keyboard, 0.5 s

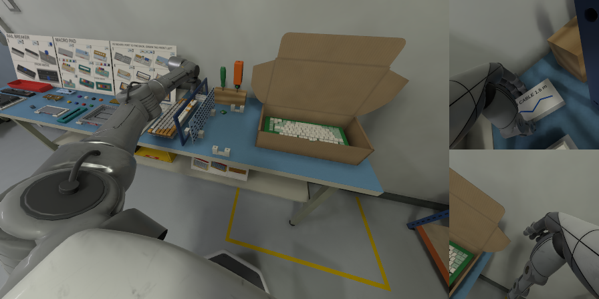R 598 75 372, 4 98 17, 25 -17 95, 104, tips 9 -10 133, 25 112 135, 6 113 135, -11 113 131. L -169 464 869, 0 100 0, -34 0 -94, 50, tips 13 -16 134, 25 -82 135, 6 -83 135, -11 -83 131. Base. Camera 481, 0 74 67, 100 0 0

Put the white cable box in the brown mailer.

L> d1 r2 s1 x14 index 0 -1 0
